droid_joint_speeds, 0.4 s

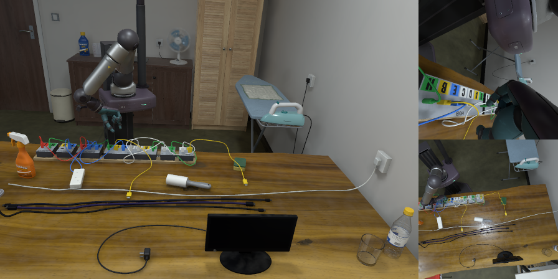R joints 8 46 -50 123 -127 -87 -51, 289 -111 941, 44 28 -85, -54 84 0, 24, tips 15 20 125, 15 75 125, 6 44 74, -10 40 66, -22 39 59. Torso joints 735. Base. Camera 1828 -489 1647, -77 48 -43, 50 87 7

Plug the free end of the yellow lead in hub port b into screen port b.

[-0.28, -0.15, -0.17, 0.17, 0.54, 0.19, 1.03, 0.82, 0.000, 0.019, -0.001, 0.000, -0.019, -0.001, 0.001, 0.000, 0.002, 0.000, 0.000, 0.002, 0.000, 0.000, 0.003, 0.000, 0.000, 0.000, 0.000]
